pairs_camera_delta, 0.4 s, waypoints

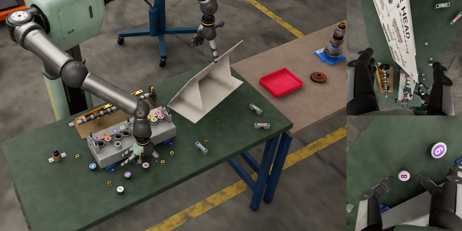R -124 208 1751, 1 69 73, -100 -3 4, 43, tips 0 -31 145, 23 99 133, 0 30 146, -23 102 129. L 154 -301 1852, 1 70 71, 53 60 -60, 126, tips 0 76 145, 23 -74 147, 0 -74 147, -23 -74 147. Base. Camera 1438, 0 -70 -72

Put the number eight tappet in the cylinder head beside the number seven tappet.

R: position x=+0 y=+11 z=+12 grip=-14 thumb thumb_x=+0 thumb_y=+7 thumb_z=+0 index index_x=+0 index_y=+4 index_z=-4 middle middle_x=+0 middle_y=-8 middle_z=+0 ring ring_x=+0 ring_y=+0 ring_z=+0 | L: position x=+0 y=+0 z=+0 | base forward=+0 left=+0 turn_left=+0.0
